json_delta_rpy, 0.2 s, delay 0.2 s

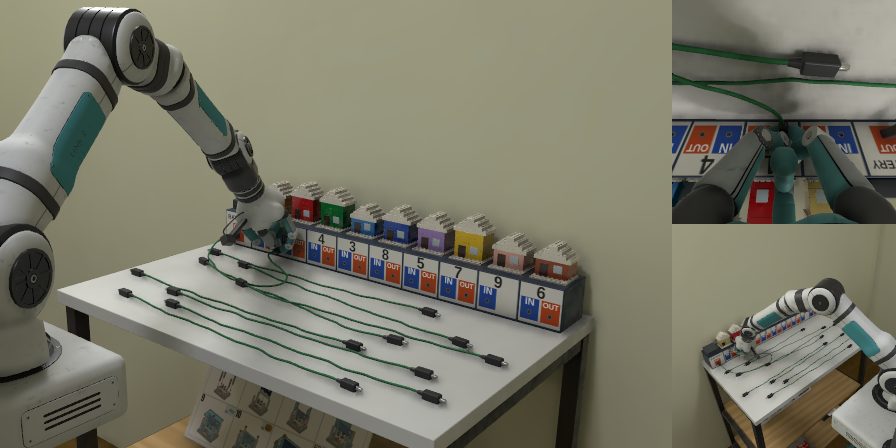R 776 209 32, 55 0 -84, 67 59 44, 16, tips 0 13 126, -13 10 111, 11 3 140, 14 -19 84, -7 -9 141. Base. Camera -357 -831 504, 76 60 -27, 62 -78 2

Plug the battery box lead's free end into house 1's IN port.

{"arm": {"grip": 0.19, "thumb": {"thumb_x": 0.0, "thumb_y": 0.8, "thumb_z": -1.2}, "middle": {"middle_x": 14.6, "middle_y": 13.5, "middle_z": 7.0}, "little": {"little_x": -18.5, "little_y": -9.6, "little_z": 8.0}}}
